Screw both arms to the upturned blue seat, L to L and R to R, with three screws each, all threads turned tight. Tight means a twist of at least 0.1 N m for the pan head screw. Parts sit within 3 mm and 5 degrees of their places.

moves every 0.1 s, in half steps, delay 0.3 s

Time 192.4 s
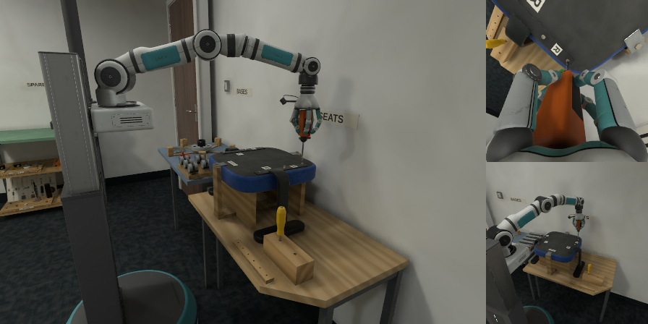C518 R568548528499600496595502532040t500472645i523499643m503523643r473518645l473487646e469467517

R497494499
R494492499
R493492500
Ri467509475m485466473l541512470
hold
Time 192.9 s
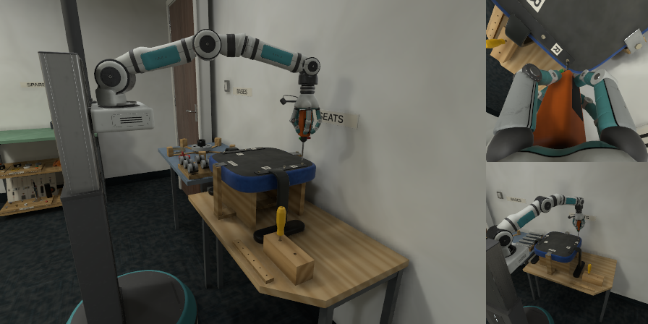C518 R568548528499600496595502532040t500472645i523499643m503523643r473518645l473487646e469467517

hold
R498502497
R499508496
R499508496
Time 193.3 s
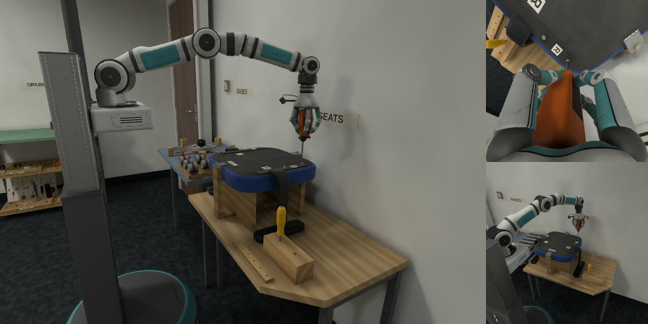C518 R568547528499600496595502532040t500472645i523499643m502523643r473518645l473487646e468466517

R501504497
R499502498
R497504499
R497506499
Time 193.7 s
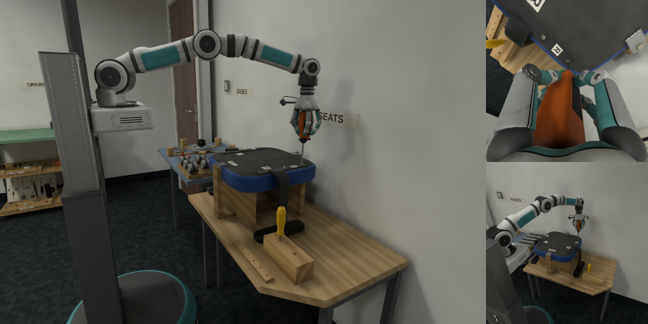C518 R568549528499600496595502532040t500472645i523499643m502524643r473517645l473487646e469467517

R497506499
R494510499
R496512501
R497514499i467508476m487466474l541514470
